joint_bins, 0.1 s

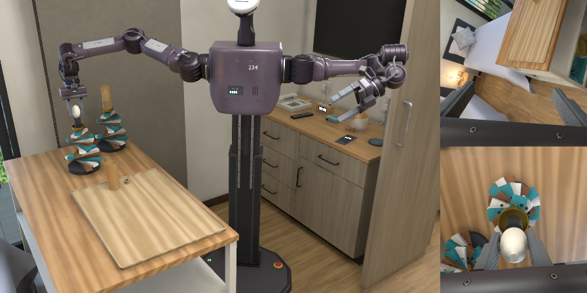R joints 56 122 -85 57 -78 27 172, 19 -775 290, 0 0 -100, 60 -80 0, 36. L joints 92 100 -69 107 -77 60 158, 387 331 473, 20 -84 -50, -55 33 -77, 110. Torso joints 866. Base. Camera 1786 101 951, -91 -11 -41, -12 99 0

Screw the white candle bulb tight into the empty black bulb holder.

128 128 128 128 128 128 128 114 128 128 128 128 128 128 128 255 128 128 128 128
